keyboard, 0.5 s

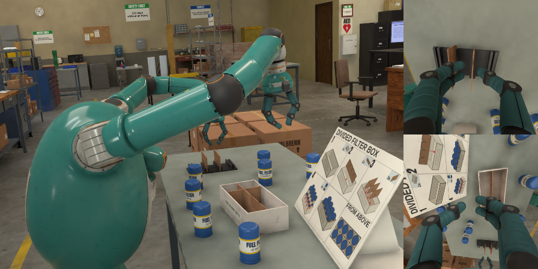R 220 255 1190, 12 99 4, -97 12 -19, 17, tips 0 -18 145, 12 16 146, -12 16 146. L 25 456 1806, -8 100 -2, 98 8 18, 22, tips 0 20 145, 12 -19 146, -12 -19 147. Base. Camera 576, -2 23 97, 100 7 0

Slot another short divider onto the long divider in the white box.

L> f3 w1
